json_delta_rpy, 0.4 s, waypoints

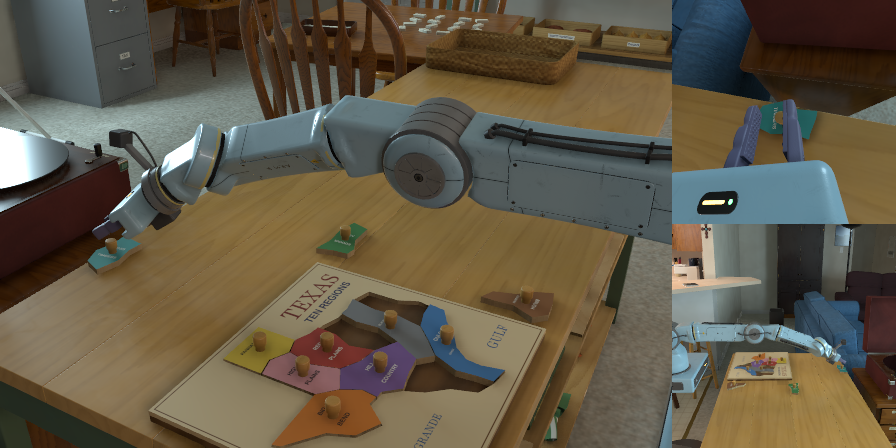R 936 72 57, 79 29 -54, 35 -94 0, 27. Base. Camera 205 698 530, 44 -77 -47, -87 -49 0

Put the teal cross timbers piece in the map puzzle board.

{"arm": {"position": {"x": 0.3, "y": 0.8, "z": -28.1}, "rotation": {"roll": -0.1, "pitch": -0.2, "yaw": -0.6}}, "base": {"forward": 0.0, "left": -0.1, "turn_left": 0.0}}
